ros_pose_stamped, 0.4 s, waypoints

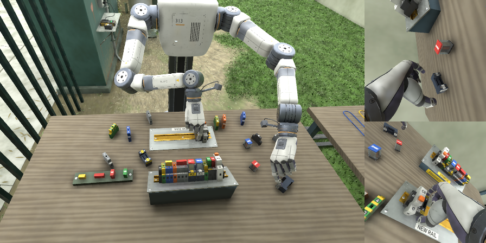R 589 -2 41, 0 0 -100, 100 1 0, 43, tips 14 8 124, 14 88 125, 6 45 64, -10 43 56, -22 41 51. L 830 286 60, 58 39 -72, -56 83 -1, 54, tips 15 1 124, 15 -93 125, 6 -44 74, -10 -40 66, -22 -39 60. Base. Camera 1140 -158 693, -68 11 -72, 11 99 5
right_pose: {position: {x: 0.5893, y: -0.0021, z: 0.0409}, orientation: {x: -0.705, y: -0.709, z: -0.002, w: 0.001}}
right_gripper: {position: 0.0434}
right_thumb: {thumb_x: 0.0139, thumb_y: 0.0080, thumb_z: 0.1242}
right_index: {index_x: 0.0141, index_y: 0.0880, index_z: 0.1251}
right_middle: {middle_x: 0.0063, middle_y: 0.0448, middle_z: 0.0636}
right_ring: {ring_x: -0.0101, ring_y: 0.0428, ring_z: 0.0564}
right_little: {little_x: -0.0219, little_y: 0.0412, little_z: 0.0513}
left_pose: {position: {x: 0.8303, y: 0.2862, z: 0.0596}, orientation: {x: -0.273, y: 0.886, z: 0.107, w: 0.359}}
left_gripper: {position: 0.0542}
left_thumb: {thumb_x: 0.0154, thumb_y: 0.0007, thumb_z: 0.1240}
left_index: {index_x: 0.0155, index_y: -0.0934, index_z: 0.1249}
left_middle: {middle_x: 0.0060, middle_y: -0.0436, middle_z: 0.0743}
left_ring: {ring_x: -0.0096, ring_y: -0.0404, ring_z: 0.0664}
left_little: {little_x: -0.0216, little_y: -0.0389, little_z: 0.0597}
base: {forward: 0.0000, left: 0.0000, turn_left: 0.000}

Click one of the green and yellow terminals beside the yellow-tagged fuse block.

right_pose: {position: {x: 0.5808, y: 0.0127, z: 0.1017}, orientation: {x: -0.708, y: -0.706, z: -0.003, w: 0.001}}
right_gripper: {position: 0.0497}
right_thumb: {thumb_x: 0.0146, thumb_y: 0.0030, thumb_z: 0.1241}
right_index: {index_x: 0.0149, index_y: 0.0900, index_z: 0.1251}
right_middle: {middle_x: 0.0063, middle_y: 0.0441, middle_z: 0.0726}
right_ring: {ring_x: -0.0100, ring_y: 0.0408, ring_z: 0.0612}
right_little: {little_x: -0.0219, little_y: 0.0401, little_z: 0.0573}
left_pose: {position: {x: 0.8301, y: 0.2864, z: 0.0590}, orientation: {x: -0.273, y: 0.886, z: 0.107, w: 0.359}}
left_thumb: {thumb_x: 0.0153, thumb_y: 0.0008, thumb_z: 0.1239}
left_index: {index_x: 0.0155, index_y: -0.0935, index_z: 0.1249}
left_middle: {middle_x: 0.0060, middle_y: -0.0437, middle_z: 0.0744}
left_ring: {ring_x: -0.0096, ring_y: -0.0405, ring_z: 0.0665}
left_little: {little_x: -0.0215, little_y: -0.0388, little_z: 0.0597}
base: {forward: 0.0000, left: -0.0002, turn_left: 0.000}
